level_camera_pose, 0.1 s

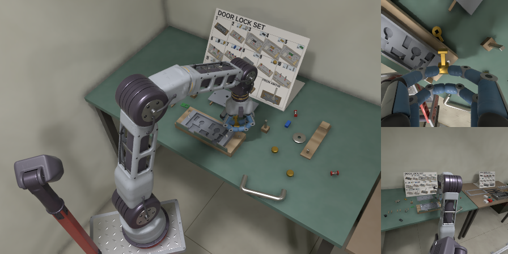R 69 1051 846, -6 99 -10, 100 6 4, 14, tips 18 -16 132, 18 14 132, -18 6 129, -18 -6 130. Base. Camera 1143, -8 77 63, 100 10 0
R517763461494599490600506504014t500500500i500500500m500500500r500500500 B500500500

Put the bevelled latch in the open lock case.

R502763456489598486592505462000t500507496i500490495m500495497r500505497
